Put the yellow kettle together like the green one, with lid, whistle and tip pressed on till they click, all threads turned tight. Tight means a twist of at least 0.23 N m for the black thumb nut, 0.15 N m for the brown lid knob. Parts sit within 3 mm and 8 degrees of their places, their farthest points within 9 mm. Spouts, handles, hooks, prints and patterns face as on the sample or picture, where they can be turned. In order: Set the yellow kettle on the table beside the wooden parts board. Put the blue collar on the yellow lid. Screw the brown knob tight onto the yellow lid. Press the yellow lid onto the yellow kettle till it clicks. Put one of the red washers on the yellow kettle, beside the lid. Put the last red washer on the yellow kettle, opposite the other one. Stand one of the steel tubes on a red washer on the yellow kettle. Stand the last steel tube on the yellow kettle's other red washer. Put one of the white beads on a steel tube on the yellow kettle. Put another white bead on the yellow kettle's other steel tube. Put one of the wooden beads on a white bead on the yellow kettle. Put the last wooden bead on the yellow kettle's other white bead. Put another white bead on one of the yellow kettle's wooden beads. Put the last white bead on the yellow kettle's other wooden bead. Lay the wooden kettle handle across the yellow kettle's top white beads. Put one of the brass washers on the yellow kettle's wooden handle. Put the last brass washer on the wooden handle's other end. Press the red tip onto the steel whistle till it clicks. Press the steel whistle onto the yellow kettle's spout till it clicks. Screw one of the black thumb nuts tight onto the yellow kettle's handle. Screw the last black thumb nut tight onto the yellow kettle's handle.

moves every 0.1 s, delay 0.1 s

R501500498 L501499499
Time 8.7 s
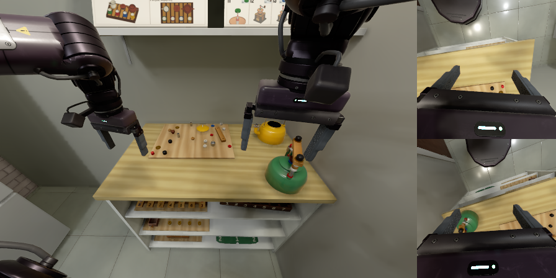C537 R532549302500600500403500526110e573487236 L436573331499600500403499526110e400499264 E515537

R501497498 L501497498
R501492499e499493502 L501491498e501492501
R501485499e500485502 L500484498e501484502
R501479498e499480501 L501478499e501479502
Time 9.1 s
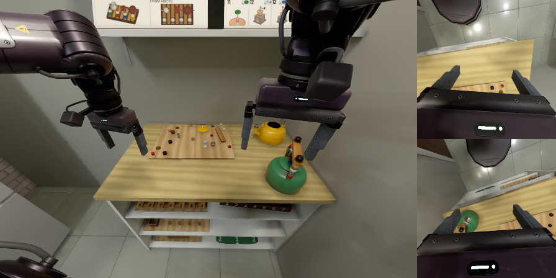C537 R532548302500600500403500526110e573488236 L436573331500600500403500526110e400500264 E515537

R501474498e495478499 L501474499e503477501
R501474498e495478500 L501474498e503477501
R500478498e498479502 L500478498e501479502
R500479499e499480502 L501479499e501479502
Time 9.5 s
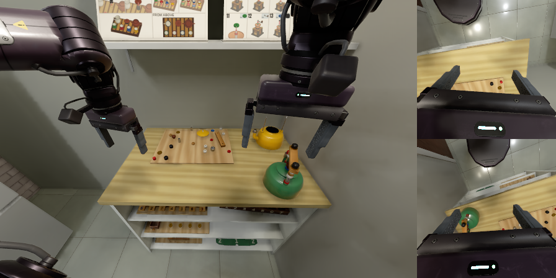C537 R532547302500600500403500526110e572487235 L436571331500600500403500526110e401500264 E515537

R501480499e500480502 L501480499e501479502
R501480499e500480501 L501480499e501480502
R501480498e500480501 L501480498e501480502
R501479498e500480501 L501478498e501480502
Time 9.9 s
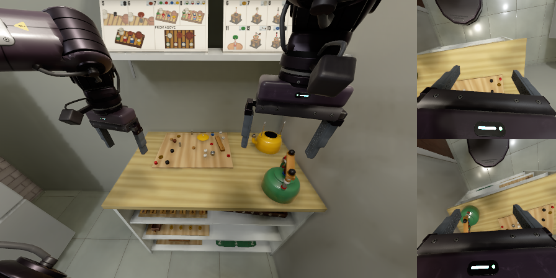C537 R532547302500600500403500526110e571487235 L436572331500600500403500526110e401500264 E515537

R501480498e501480502 L501479498e500480502
R501485498e505482504 L501484499e499481504
R501492498e505489504 L500492499e499488504
R501498499
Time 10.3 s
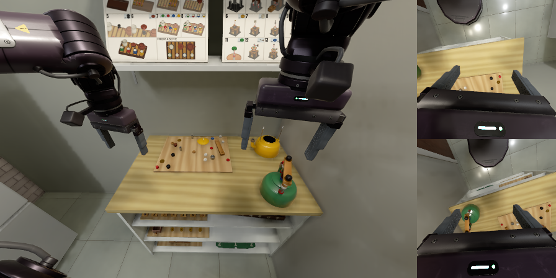C537 R532548302500600500403500526110e573488236 L436573331500600500403500526110e400500264 E515537

hold
hold
hold
hold
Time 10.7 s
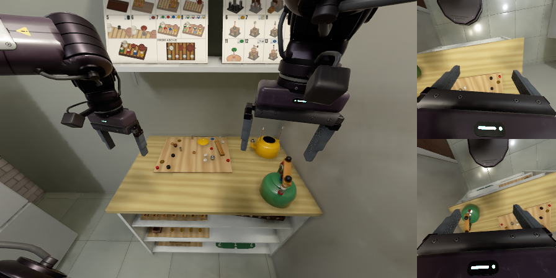C537 R532549302500600500403500526110e573487236 L436573331500600500403500526110e400499264 E515537

hold
L502501499500501500500
L502504500500503499500
L502508501500505497500
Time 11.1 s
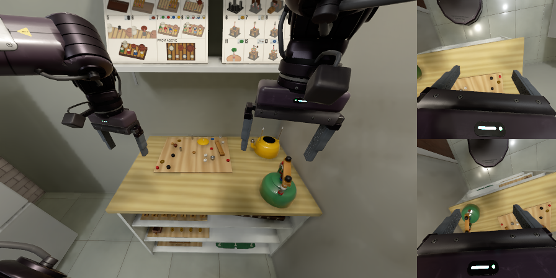C537 R532549302500600500403500526110e573487236 L437574332500600500404500527110e400499264 E515537

L502511502500507496500
L504514503501508495500
L505518504501510494500e487516510
L506521505501511493500e485519512
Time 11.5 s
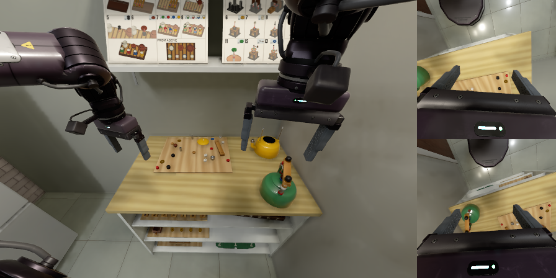C537 R532549302500600500403500526110e573487236 L438580333507600500408506538110e397503266 E515537

L508523505502512492500e484521512
L511526504503514491500e484524511
L513529503503515490500e483527510
L515530503504515489500e483530510
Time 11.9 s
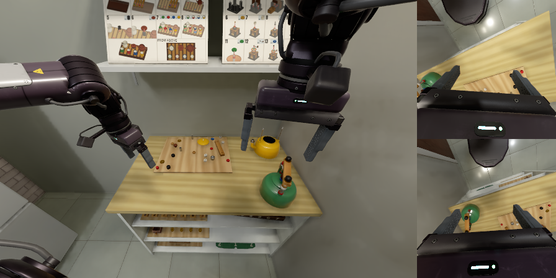C537 R532549302500600500403500526110e573487236 L441591336519598499419516556110e389512270 E515537

L518531503506515487500e482534508
L521531502507514486500e482538506
L523531501508513486500e483540504
L526531500510513485500e485543502
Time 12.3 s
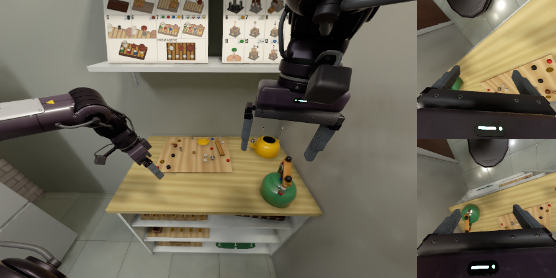C537 R532549302500600500403500526110e573487236 L451607338541591501440526576110e380532274 E515537

L528529499511511484500e487545499
L529527498512509484500e488548495
L530525498513507484500e491551493
L531522498514505484500e494551489
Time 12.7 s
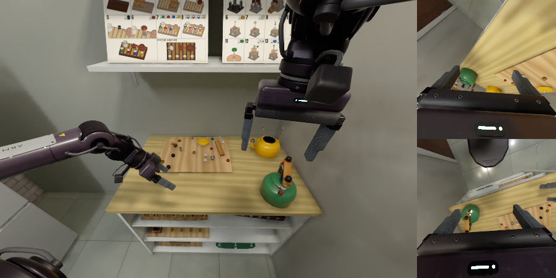C537 R532549302500600500403500526110e573487236 L462619338560579507457524587110e375547273 E515537

L529519498515503485500
L529516498515500486500
L527513498515497487500e504549478
L524510499514495488500e507549474
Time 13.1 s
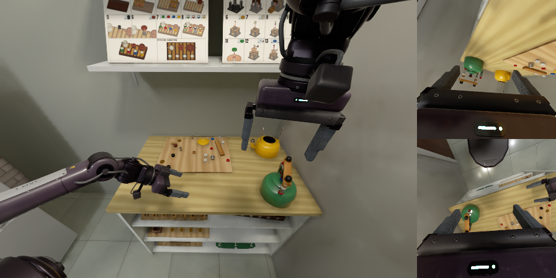C537 R532548302500600500403500526110e573487236 L475627337577561521465513593110e374570267 E515537

L521508500514493490500e511547472
L517507501513490492500e514543470
L513506502511488493500e517540468
L509505502510487495500e521537467
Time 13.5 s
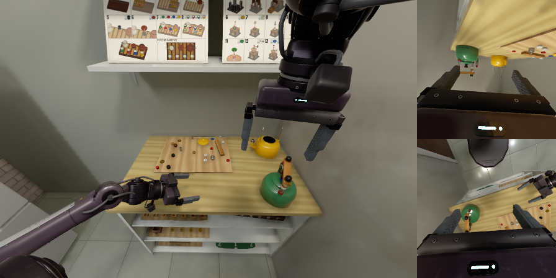C537 R532549302500600500403500526110e573487236 L483631338580543541454501589110e378590254 E515537

L505505502508486497500e523533466
L502506501506486498500e525529466
L499507501505486499500e526525467
L496508500503485501500e527521468
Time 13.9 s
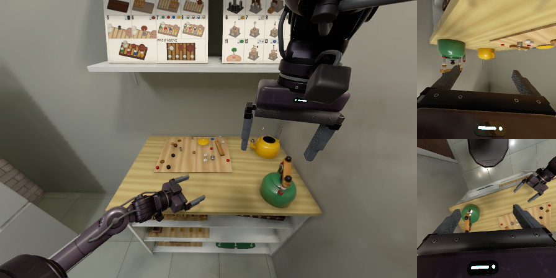C537 R532549302500600500403500526110e573487237 L485634340572534561437494577110e388605239 E515537

L494509499501485502500e528517469
L492509498500486502500e529514470
L491510496499488502500e528511473
L491510495497489503500e527509475
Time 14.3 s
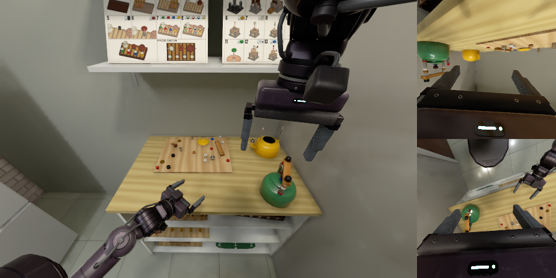C537 R532549302500600500403500526110e573487237 L482639340556534576422491562110e399613225 E515537

L491510495496489503500e526507478
L491509494496490503500e524505480
L492509493497492502500e521503483
L493508493497493502500e519502485
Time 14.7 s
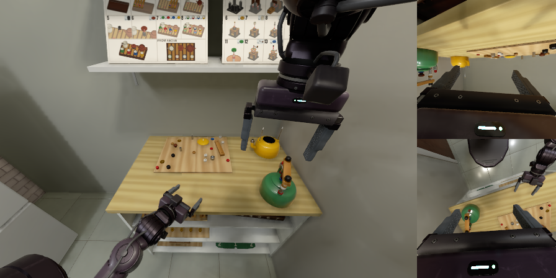C537 R532549302500600500403500526110e573487237 L477643338542541581414490550110e411615214 E515537

L494507493496494502500e517501488
L495506494496495502500e515501491
L496505495497496501500e512500493
L497503496498497501500e508500495
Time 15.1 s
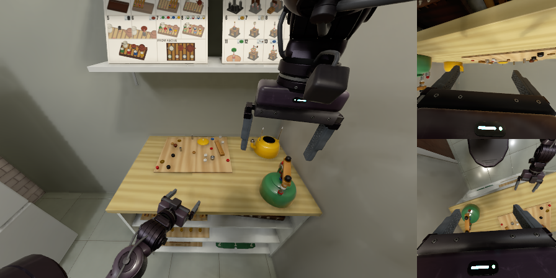C537 R532549302500600500403500526110e573487237 L475647335534546582410491542110e418616209 E515537

L499501497e505501498
Le503501499
hold
hold
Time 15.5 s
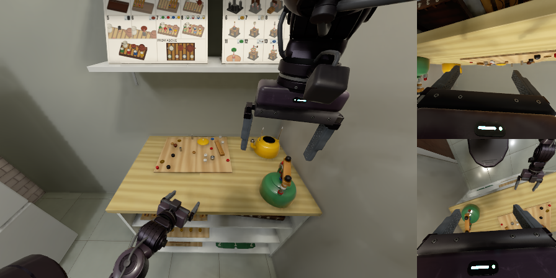C537 R532549302500600500403500526110e573487237 L474647335532548582409491541110e420616207 E515537

hold
hold
L500499499
L500499498
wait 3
B504502506
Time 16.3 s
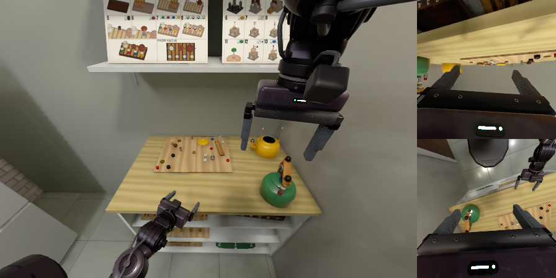C537 R532549302500600500403500526110e573487237 L474647334532548582409490541110e420615206 E515537

B514508520
B527516538
B537522552
B543526561
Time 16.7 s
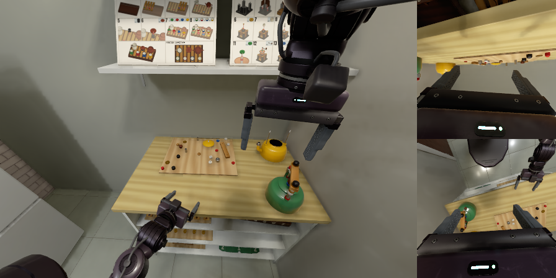C536 R531548303500600501403499526110e570487245 L473647336532547582409490541110e419616211 E515537

B544527564
L499499499 B542526561
B537523553
B528517541
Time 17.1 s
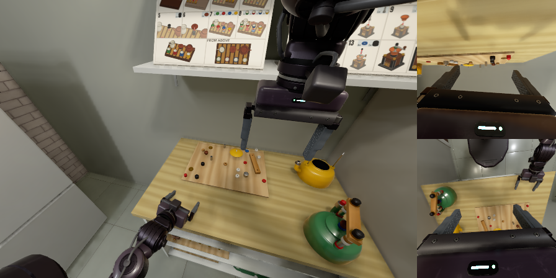C537 R532549302500600499403500526110e572487238 L474648333532548582409491541110e420615205 E515537

B515509524
hold
hold
hold
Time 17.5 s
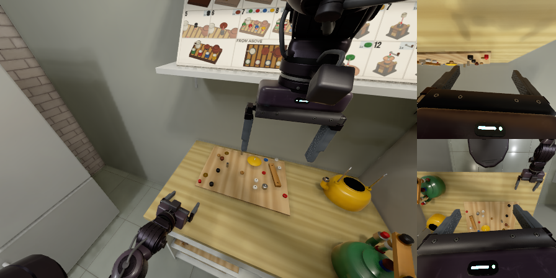C537 R532549301500600500403500526110e574487234 L474647333532548582409491541110e421615204 E515537

hold
hold
hold
hold
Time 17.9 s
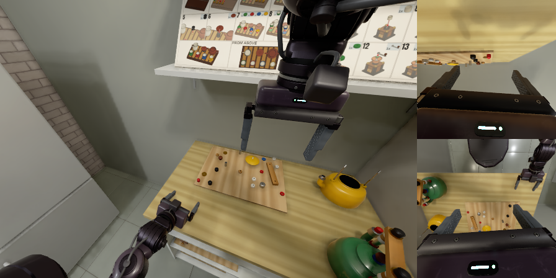C537 R532549302500600500403500526110e573487237 L474647335532548582409491541110e420615207 E515537

hold
hold
hold
E495501
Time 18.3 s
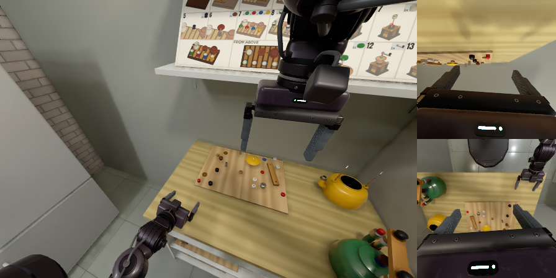C537 R532549302500600500403500526110e573487237 L474647334532547582409491541110e420615206 E515537

E475505
E444512
E411520
E385526
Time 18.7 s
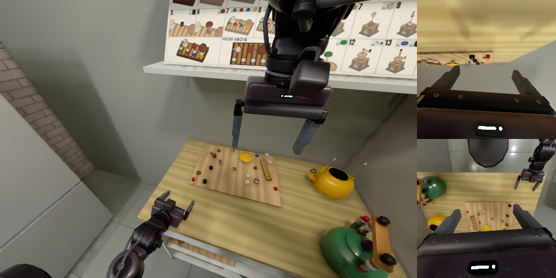C538 R525548305500600500401500517110e572487244 L464647332524548585406491532110e423615199 E509538

E373528
E377527
E395523
E427516
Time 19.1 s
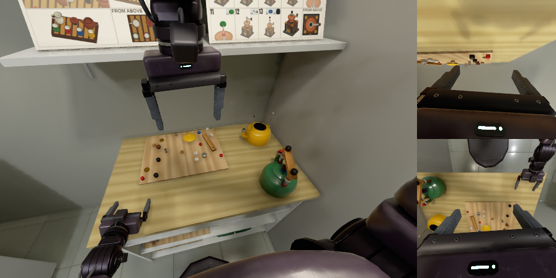C544 R483546309500600500406500466110e554484280 L417644303479547585402490481110e447612167 E480545

hold
hold
hold
hold
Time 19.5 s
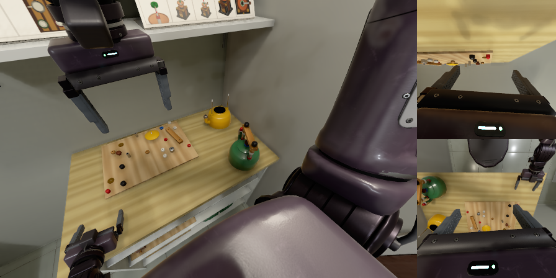C547 R464545304500600500418500443110e540483293 L402643281458548578410491458110e464611157 E465548

hold
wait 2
R503503503500497500460
R504508509500493499460
R506515516499489498460
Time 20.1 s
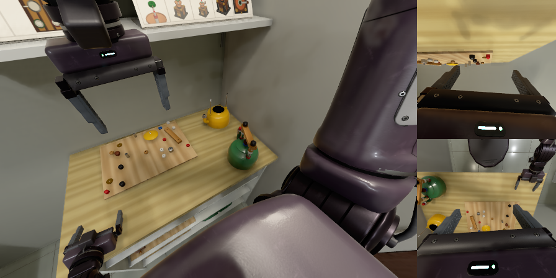C547 R464546305500600500420500440110e540483294 L402643281458547577410491457110e465611157 E465548

R508520522499485498500
R510522525499483497460
R510522526499482497460
R510522526499482497460
